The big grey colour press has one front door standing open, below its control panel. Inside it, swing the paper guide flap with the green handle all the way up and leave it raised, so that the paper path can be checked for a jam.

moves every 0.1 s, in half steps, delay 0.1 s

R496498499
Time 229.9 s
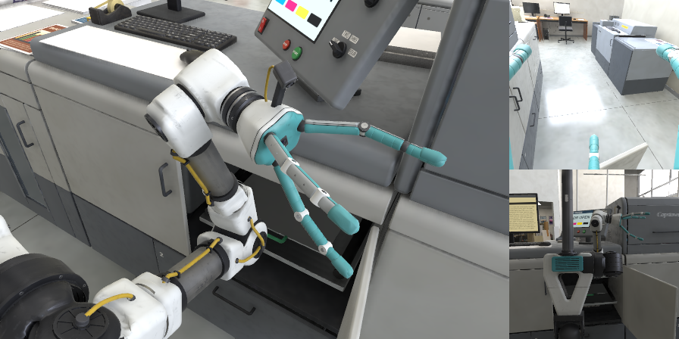C538 R537573320566517427428542445175t500404700i583548700m417548700e497651383

Rt500505500i496498500m504498500
R498498499
R499498497t500505500i496498500m504498500
Rt500505500i496498500m504498500
Ri496498500m504498500
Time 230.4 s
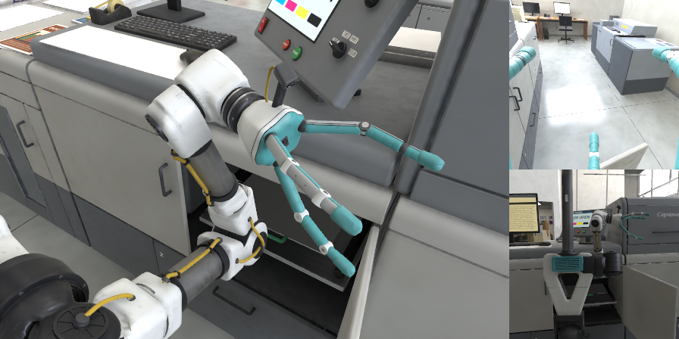C538 R538573320566517427428542445166t500411700i577545700m423545700e498652382

Rt500504500i497498500m503498500
Rt500504500i497498500m503498500
Rt500504500i497498500m503498500
Rt500504500i497498500m503498500
Rt500504500i497498500m503498500
R494496500t500504500i497498500m503498500
R492494499t500504500i497498500m503498500
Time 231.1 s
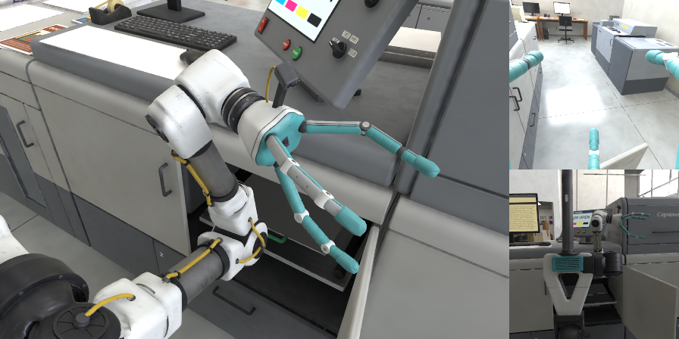C538 R538573320566517427428542445148t500421700i570540700m430540700e498652382

Rt500504500i497498500m503498500
Rt500504500i497498500m503498500
Rt500504500i497498500m503498500
Rt500504500i497498500m503498500
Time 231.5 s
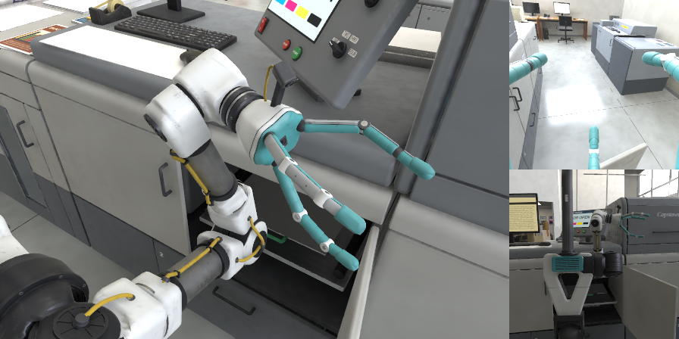C538 R537573320566517427428542445136t500427700i565537700m435537700e497651383

Rt500504500i497498500m503498500
Rt500504500i497498500m503498500
Rt500504500i497498500m503498500
Rt500504500i496498500m504498500
Rt500504500i496498500m504498500
Rt500504500i496498500m504498500
Rt500504500i496498500m504498500 B500501502
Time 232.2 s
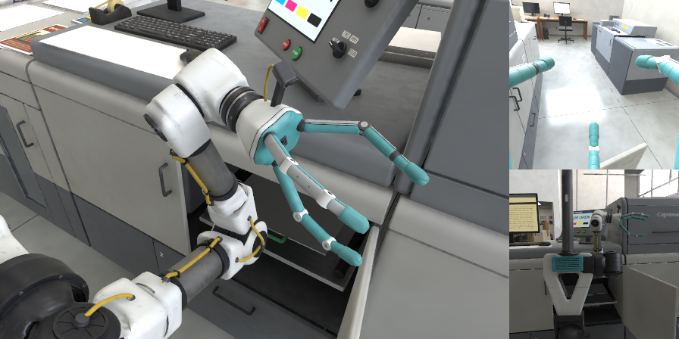C538 R537573320566517427428542445119t500436700i558533700m442533700e497651383

Rt500504500i496498500m504498500 B499504508
Rt500504500i496498500m504498500 B499508518
Rt500504500i496498500m504498500 B498513528
Rt500504500i496498500m504498500 B497518537
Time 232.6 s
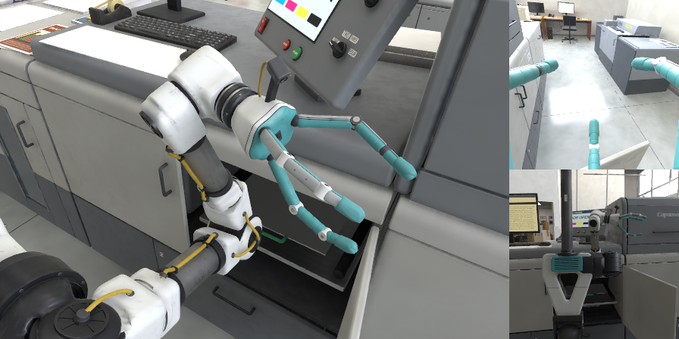C538 R535573328570517430431542441108t500441700i553531700m447531700e491651389

Rt500505500i496498500m504498500 B496522546
Rt500505500i496498500m504498500 B496525554
Rt500505500i496498500m504498500 B495528562
Rt500505500i496498500m504498500 B494531568
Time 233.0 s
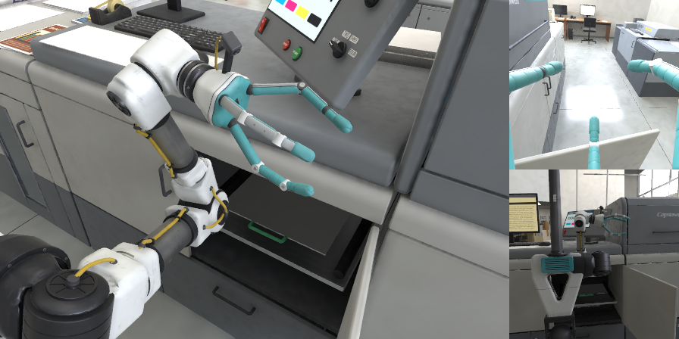C538 R521573355580517442441542431097t500448700i548528700m452528700e469651409

Rt500505500i496497500m504497500 B494533573
Rt500505500i496497500m504497500 B493534576
Rt500505500i496497500m504497500 B493536579
Rt500505500i496498500m504498500 B493537580
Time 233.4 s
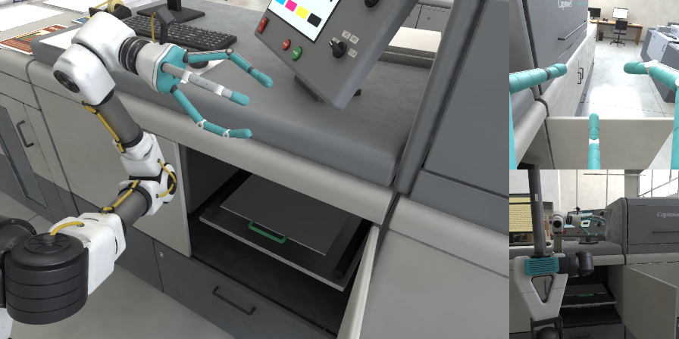C538 R496573389591517462459542419084t500454700i543525700m457525700e433651429

Rt500505500i496498500m504498500 B493537580
Rt500505500i496498500m504498500 B492536579
Rt500505500i496498500m504498500 B493534576
Rt500505500i496498500m504498500 B493532572
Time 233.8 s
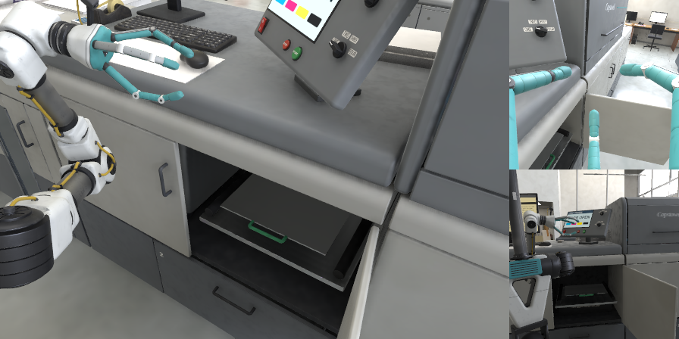C538 R462573417597516485479542412073t500461700i538522700m462522700e392651441

Rt500505500i495497500m505497500 B494531567
Rt500505500i496497500m504497500 B495528561
Rt500506500i495497500m505497500 B496525554
Rt500506500i495497500m505497500 B496521546
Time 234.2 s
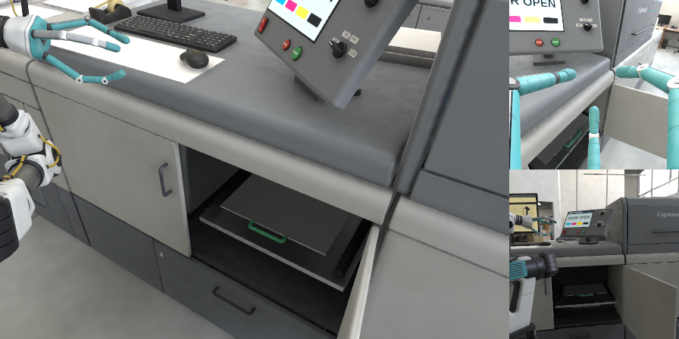C538 R431573434599516503496542409059t500468700i533519700m467519700e358651444

Rt500506500i495497500m505498500 B497517537
Rt500506500i495497500m505497500 B498512527
Rt500506500i495497500m505497500 B499508517
Rt500506500i495497500m505497500 B500503508
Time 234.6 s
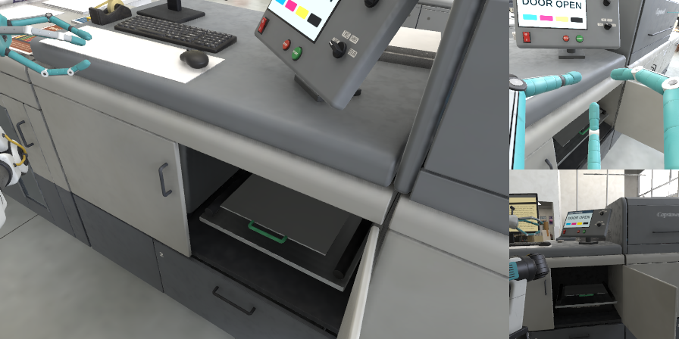C538 R415573439598516512504542409044t500476700i527515700m473515700e342651443

Rt500506500i495497500m505497500
Rt500506500i495497500m505497500
Rt500506500i495497500m505497500
Rt500506500i495497500m505497500
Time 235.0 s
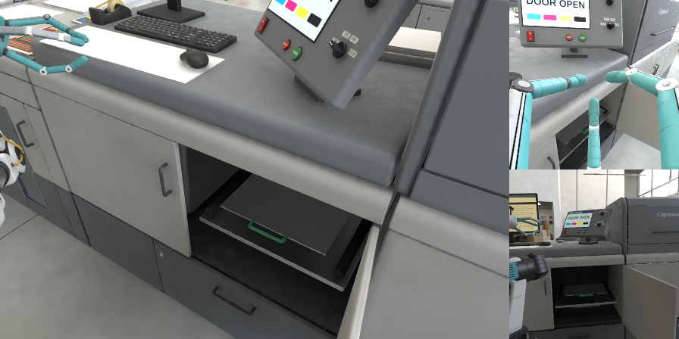C538 R416573439598517512504542409029t500484700i520511700m480512700e342651443

Rt500506500i495497500m505497500
Rt500506500i495497500m505497500
Rt500506500i495497500m505497500
Rt500506500i495497500m505497500
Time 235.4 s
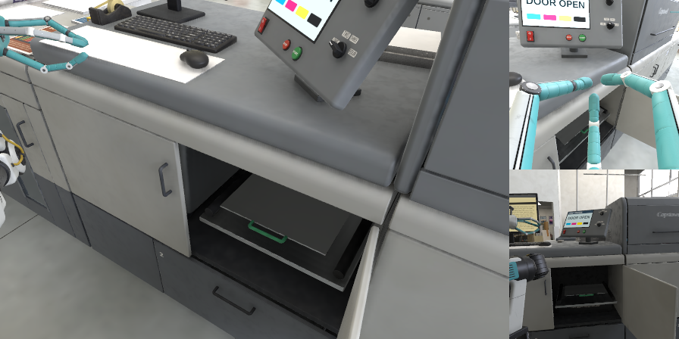C538 R416573439598517512504542409013t500492700i514508700m486508700e341651443

Rt500505500i495497500m505497500
Ri495497500m505497500
Ri495497500m505497500
Ri495497500m505497500
